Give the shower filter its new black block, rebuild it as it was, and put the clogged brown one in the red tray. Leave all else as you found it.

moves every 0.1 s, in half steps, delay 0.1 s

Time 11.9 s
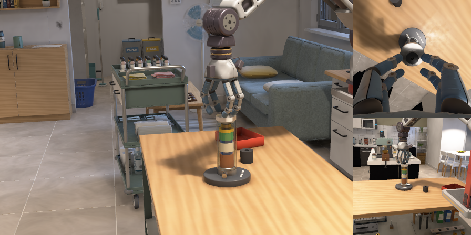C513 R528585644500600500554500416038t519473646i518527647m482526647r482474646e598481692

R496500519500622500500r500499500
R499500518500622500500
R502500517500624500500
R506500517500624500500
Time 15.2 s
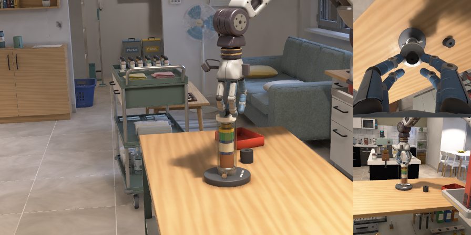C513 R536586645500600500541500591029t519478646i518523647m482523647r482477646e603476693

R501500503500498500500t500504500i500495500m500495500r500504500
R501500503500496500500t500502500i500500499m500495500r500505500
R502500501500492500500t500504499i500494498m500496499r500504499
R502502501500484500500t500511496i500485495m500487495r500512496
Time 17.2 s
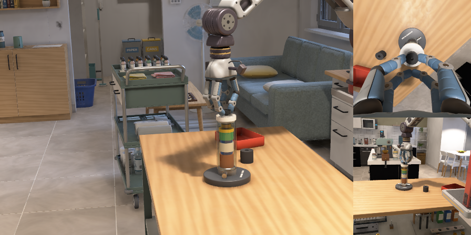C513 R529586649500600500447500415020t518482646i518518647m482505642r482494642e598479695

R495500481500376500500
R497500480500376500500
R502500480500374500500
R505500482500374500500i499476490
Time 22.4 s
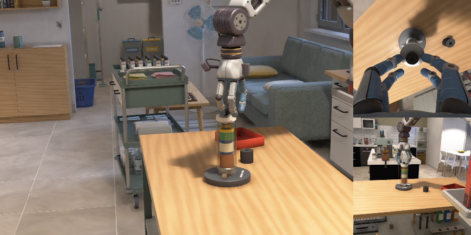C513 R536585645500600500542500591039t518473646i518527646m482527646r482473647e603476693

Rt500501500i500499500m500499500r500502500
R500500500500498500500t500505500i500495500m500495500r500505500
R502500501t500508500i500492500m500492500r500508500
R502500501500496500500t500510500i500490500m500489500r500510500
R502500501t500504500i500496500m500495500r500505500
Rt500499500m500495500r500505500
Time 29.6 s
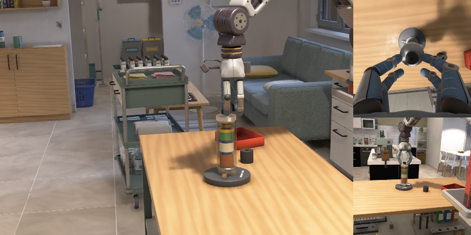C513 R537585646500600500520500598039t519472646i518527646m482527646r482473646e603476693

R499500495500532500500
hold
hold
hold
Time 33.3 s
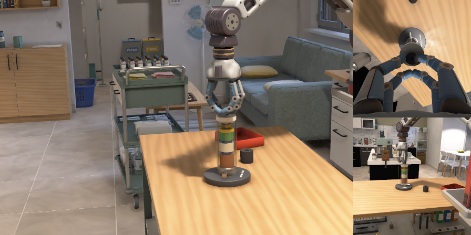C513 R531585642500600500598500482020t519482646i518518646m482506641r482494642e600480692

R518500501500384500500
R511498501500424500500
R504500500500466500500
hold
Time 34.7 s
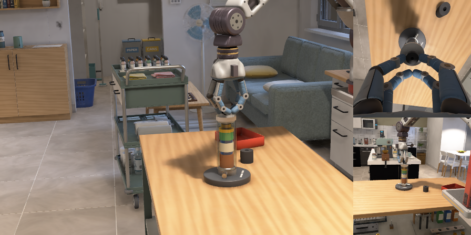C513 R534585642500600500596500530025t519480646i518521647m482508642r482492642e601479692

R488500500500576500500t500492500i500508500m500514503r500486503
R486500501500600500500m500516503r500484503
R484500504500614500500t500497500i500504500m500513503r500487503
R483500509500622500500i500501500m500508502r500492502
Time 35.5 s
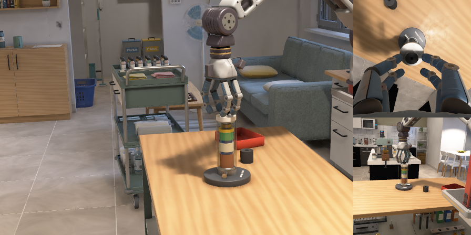C513 R528585645500600500543500410040t519472646i518528647m482526646r482474647e598481693

R501500519500624500500
R503500518500624500500
R507500516500624500500
R510500515500624500500
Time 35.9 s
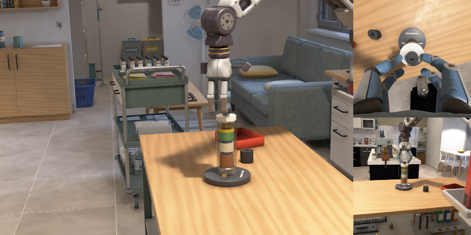C513 R528585648500600500460500408040t519472646i518528647m482528646r482473647e599479695

R513498514500624500500
R515500511500624500500
R517500507500624500500
R520500502500624500500
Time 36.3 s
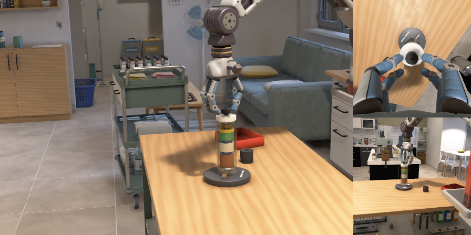C513 R531585651500600500405500470040t519472646i518528647m482528646r482473647e600476696

R520498497500624500500
R518500492500624500500
R515500490500624500500
R514500487500624500500
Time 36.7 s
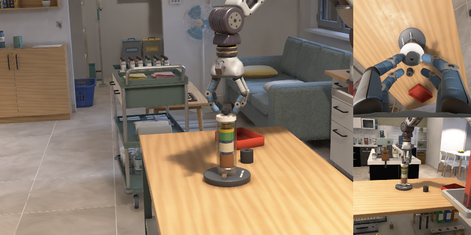C513 R535585650500600500415500553040t519472646i518528647m482528646r482473647e602475696

R511500488500618500500
R506500490500578500500
hold
R501500498500506500500
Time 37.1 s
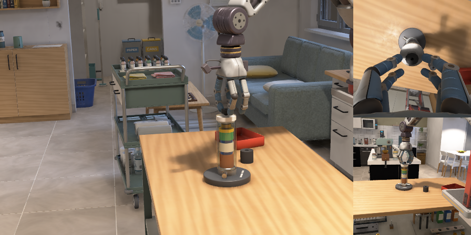C513 R536585648500600500465500594040t519472646i518528647m482528646r482473647e603475695

hold
hold
hold
R502500501500498500500t500503500i500497500m500497500r500503500
Rt500506500i500493500m500494500r500507500
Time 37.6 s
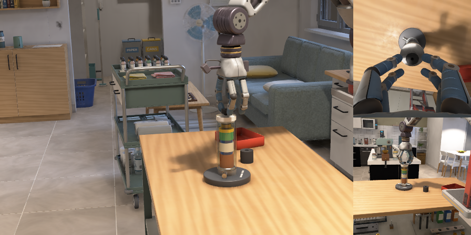C513 R537585648500600500466500594038t519473646i518528647m482527646r482473647e603474695

R502500501500496500500t500509500i500490500m500490500r500510500
Rm500493500r500503500
R500500500500496500500t500504499i500493498m500494498r500507498
R499500502500496500500t500508497i500486495m500488495r500514495
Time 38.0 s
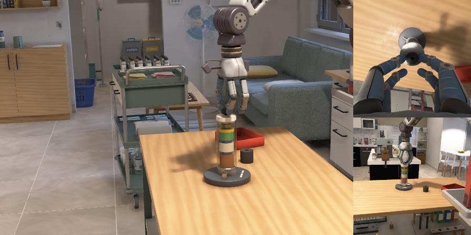C513 R537585648500600500464500593023t519481646i518520647m482518646r482481646e603474695

R499500502500492500500t500514494i500478490m500481491r500521491
R499500502500484500500m500483493r500517492
R498500503500464500500t499516494i500477491m500488496r500511495
R496500507500440500500m500491497r500509497
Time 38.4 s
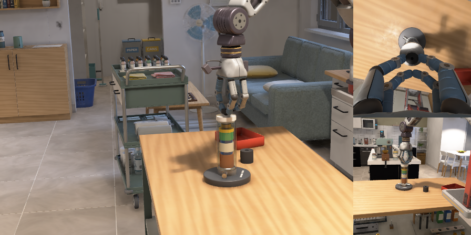C513 R537585649500600500452500588020t519482645i518519646m482506641r482495641e603474695

R491498511500412500500
R487500511500392500500
R483500509500380500500
R483500506500378500500
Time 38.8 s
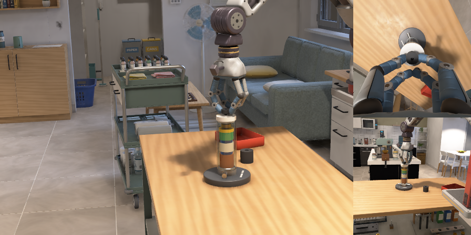C513 R534585651500600500407500538020t518483646i518519646m482506642r482495642e602475696

R483500502500378500500
R482500499500378500500
R482500495500376500500
R484500491500376500500
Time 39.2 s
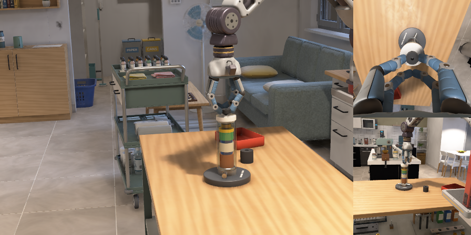C513 R531585651500600500410500456020t518483646i518519646m482506642r482495642e600477696

R487500486500376500500
R491500483500378500500
R494500483500378500500
R497500480500378500500
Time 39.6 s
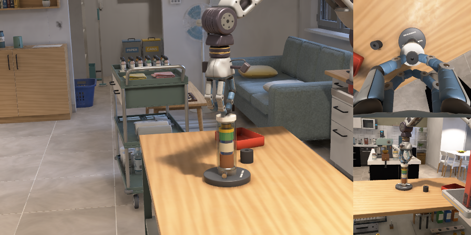C513 R528585648500600500474500403020t518483646i518519646m482506642r482495642e598479695

R502500480500376500500
R506500481500376500500
R510500483500376500500t501515494i499477490
R513500485500378500500i499477490
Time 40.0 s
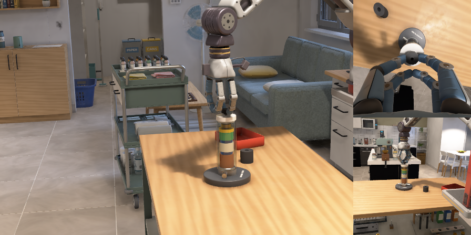C513 R529585644500600500556500417020t518482646i518518646m482506642r482495642e599481693

R516500488500378500500i499477490
R517500491500378500500i498477491
R519500495502378501500i498478491
R520500498502382501500i498478491
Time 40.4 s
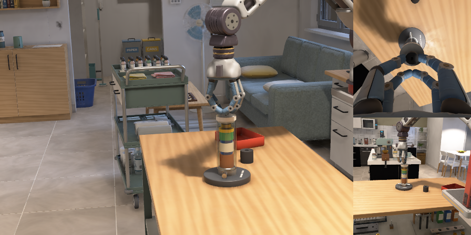C513 R532585642500600500599500486020t519482646i518518646m482506642r482495642e600480692

R516500500500404500500i498477490
R511500501501434498500i498478491
R505498503500466500500i498478490
R502494501i498478490
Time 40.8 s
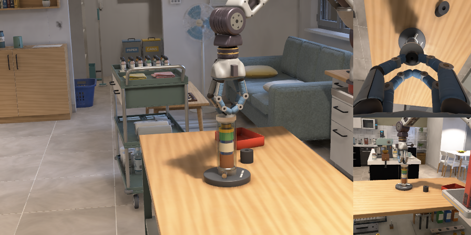C513 R534585642500600500593500536020t519482646i518518646m482506642r482495642e602478692

R501492503i498478490
R500492500i498478491
R500494500i498478491
R500494500i498478491
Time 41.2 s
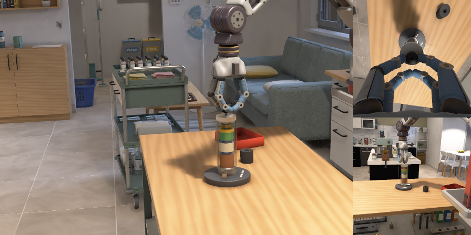C513 R534583642500600500593500537020t519482646i518518646m482506642r482495642e602477692

Ri498478491
Ri498478491
Ri498478491
Ri498478491
Ri498478491
Ri498478491
Ri498478491
R500494500i498478491
R501482498i498478491
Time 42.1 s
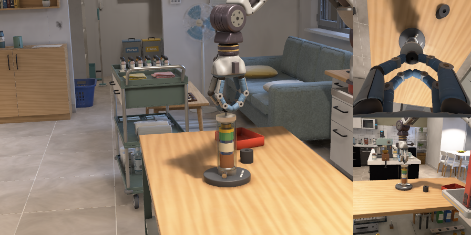C513 R534583642500600500593500537020t519482646i518518646m482506642r482495642e602477692

R504476489500502500500i498478491
R511478472500506500500i498478491
R520496449500518500500i498478491
R528518426500532500500i498478491
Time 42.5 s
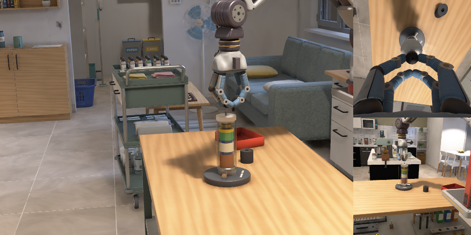C513 R535579639500600500594500534020t519482646i518518646m482506642r482495642e604477690

R533544410501544498500i498478491
R533562406500550500500i498478491
R530576411500554500500i498478491
R528584419500556500500i498478491
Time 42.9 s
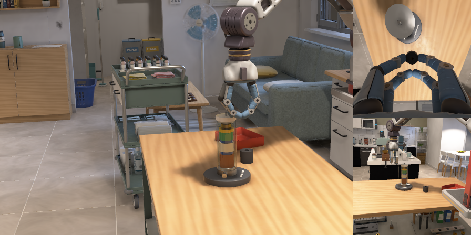C513 R542588622500600500600500504020t519482646i518518646m482506642r482495642e604487679

R524592429498556499500i498478491
R522598437497554501500i498478491
R516606447499554502500i498478491
R513614457500554500500i498478491
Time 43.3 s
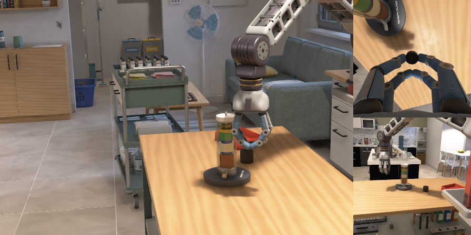C513 R547607608500600500594500466020t519482646i518518646m482506642r482495642e603503668

R508612470500548500500i498478491
R504606484499536502500i498478491
R501586494499520502500i498478491
R498560499498508499500i498478491
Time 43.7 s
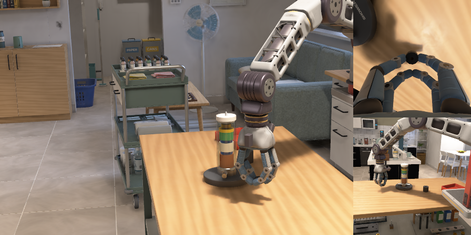C513 R548629602500600501580501440020t519482646i518518646m482506642r482495642e601519663

R498532499t500516493i498478491
R500514500i498478491
R500504500499500502500i498478491
Ri498478491
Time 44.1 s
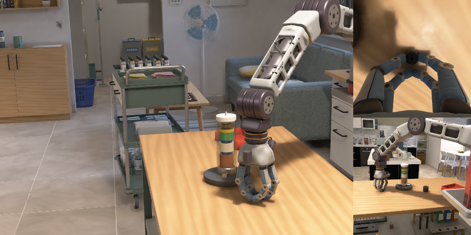C513 R548635602500600500579500438020t519482646i518518646m482506642r482495642e600522662

Ri498478491
Ri498478491
Ri498478491
Ri498478491
Ri498478491
Ri498478491
Ri498478491
Rt500512496i499483494m500493497r500507497
R500502500500502500500t500504499i500494498m500498499r500502499
R500500500500504500500t500499500i500501500m500501500r500499500
R500500500500504500500
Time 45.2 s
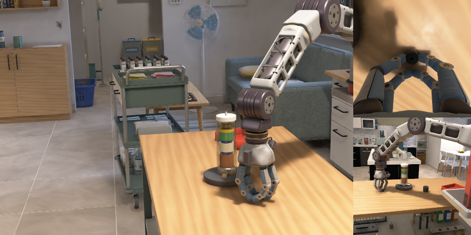C513 R548635602500600500578500438022t519482646i518519646m482507642r482494642e600522663

Rt500499500r500499500
Ri500500499m500501500
Rt500497500i500502500m500503500r500497500
Rt500493500i500507500m500511502r500490502
Rt500489500i500510500m500517503r500482503
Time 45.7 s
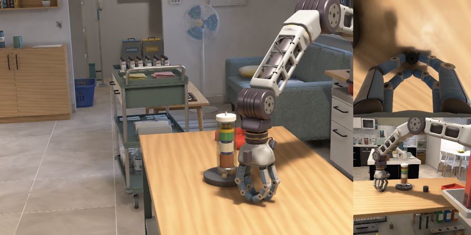C513 R548635602500600500577500437027t519478646i518522646m482510642r482491643e600521662

Rt500493500i500507500m500516503r500483503
Rt500498500m500511502r500488502
Rr500493501
R500494500t500498500i500503500m500506501r500494501
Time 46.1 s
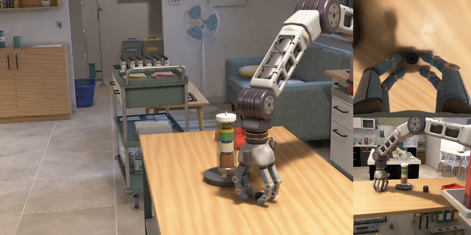C513 R548635602500600500577500437043t519471646i518529646m482526646r482473646e600521662

R500482500t500494500i500506500m500508501r500492500
R498456503500508500500t500490500i500509500m500511501r500490500
R496430507500522500500t500489500i500511500m500512500r500488500
R493408517500552500500t500489500i500512500m500512500r500488500
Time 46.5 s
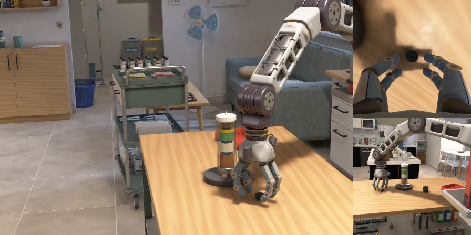C513 R548629602500600500575500434057t519463646i518536646m482536647r482464646e601515664

R489400531501586498500t500489500i500512500m500512500r500488500
R487400543501612498500t500489500i500512500m500512500r500488500
R486402552500620500500t499491500i500509500m500510500r500490500
R485406558500622500500i500506500r500494500
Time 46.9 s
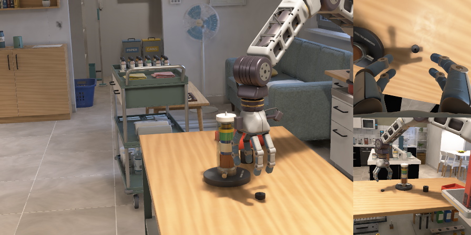C513 R546610609500600500523500403086t519449647i518551647m482551647r482449647e602499671

R484410565500620500500t500498500
R483418566501620498500
R481422570501622498500
R477430572501622498500
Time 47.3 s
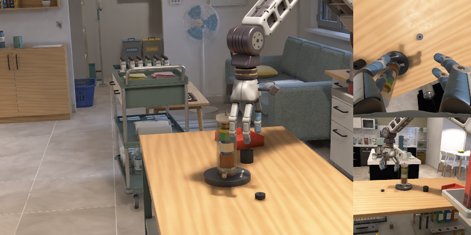C513 R542592622500600500444500417093t519446647i518554647m482555647r482446647e604485681

R475436573500622500500
R471446575500618500500
R468456576500612500500
R468474569501590498500
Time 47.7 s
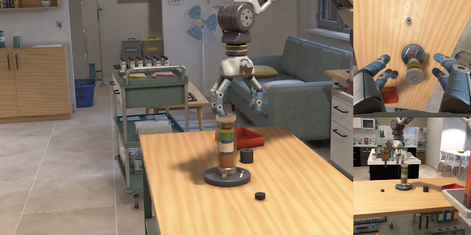C513 R537580637500600499401500486093t519446647i518555647m482555647r482446647e604476691

R475496552501558498500
R484516532503528499500
R494522515502510501500
R497520505
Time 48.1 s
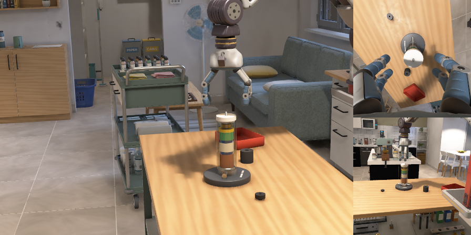C513 R533579646500600500403500523093t519446647i518555647m482555647r482446647e602476695

R499514502
hold
hold
R500500500
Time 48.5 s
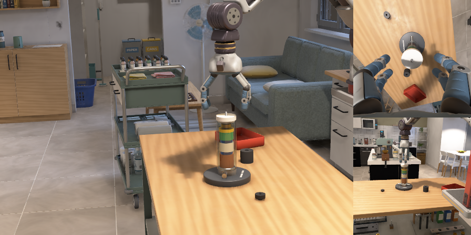C513 R532582647500600500403500523093t519446647i518555647m482555647r482446647e602476695

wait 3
R500506500t500505500i500497500m500497500r500503500
R500514500t500509500i500493500m500494500r500507500
R500528500t500511500i500490500m500490500r500510500
R500538500t500508500i500489500m500489500r500511500
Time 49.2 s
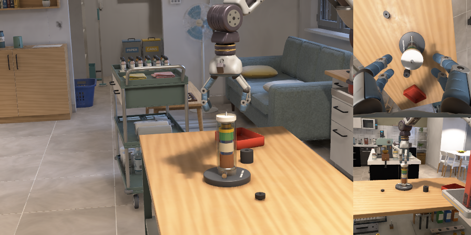C513 R532584647500600500403500523078t519454647i518549647m482549647r482452647e601477694

R500546500t500505500i500489500m500489500r500511500
R500544500t500503500i500489500m500489500r500512500
R500534500t500504500i500488500m500488500r500512500
R500522500t500506500i500488500m500488500r500512500
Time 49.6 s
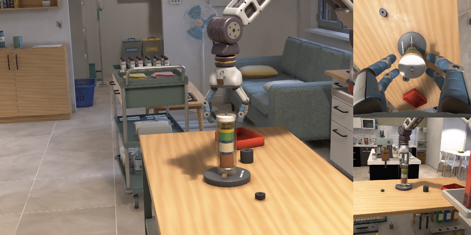C513 R532593647500600500403500523059t519460647i518535647m482536647r482465647e599481692

Rt500509500i500490500m500489500r500505500
R500504500t500510500i500495500m500495500r500505500
Ri500499500m500499500r500501500
Rt500502499i500492498m500492498r500510498
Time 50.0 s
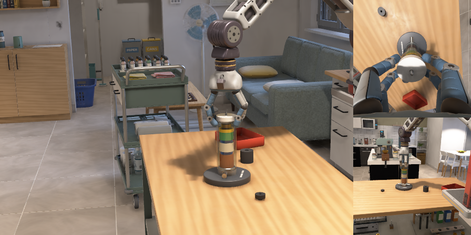C513 R532594647500600500403500523044t519470647i518529647m482529647r482470647e598481692

Rt500507497i500481494m500481494r500519495
Rt500514495i500472490m500472490r500527491
Ri500475491m500475491
Ri500476492m500477492
Ri500477492r500527491
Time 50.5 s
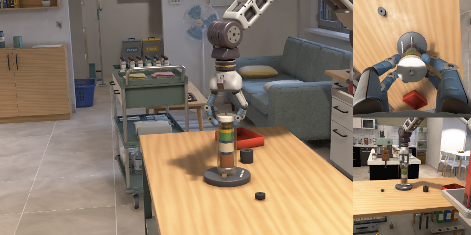C513 R532594647500600500403500523040t519470646i518526646m482526646r482470646e598481692

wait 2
R500492500
R500480500
R500460500
R500446500
R500430500
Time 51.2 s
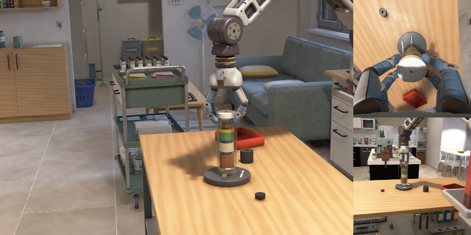C513 R532589647500600500403500523040t519470646i518526646m482526646r482470646e600478694

R500420500
R500416500
R500416500
R500418500
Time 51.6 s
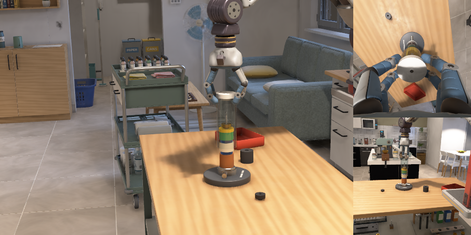C513 R532574647500600500403500523040t519470646i518526646m482526646r482470646e604473696

R500418500
R500418500
R500420500
R501430498
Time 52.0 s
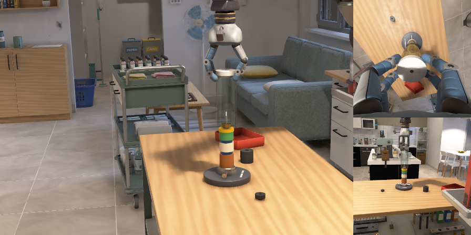C513 R532557647500600500403500523040t519470646i518526646m482526646r482470646e608468699

R500442496
R496458486
R494470474500502500500
R491488456500504500500
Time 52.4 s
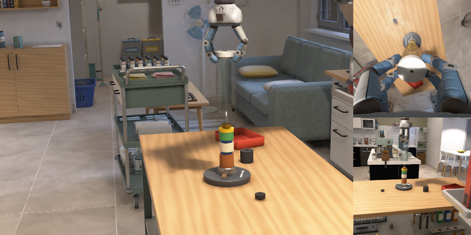C513 R532546645500600500403500523040t519470646i518526646m482526646r482470646e608468698

R486504439500504500500
R483530426500506500500
R483552421500510500500
R484574424500510500500
